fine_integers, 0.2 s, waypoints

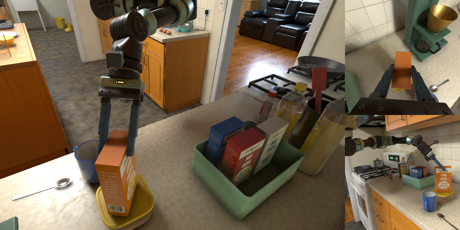R 576 237 222, 64 7 -76, 10 -99 0, 44. Camera 826 386 504, -80 -13 -58, -19 98 4
57600,23738,22210,-29103,-1512,-10671,4431

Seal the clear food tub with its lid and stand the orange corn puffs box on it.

57604,23737,22118,-29150,-1510,-10548,6531
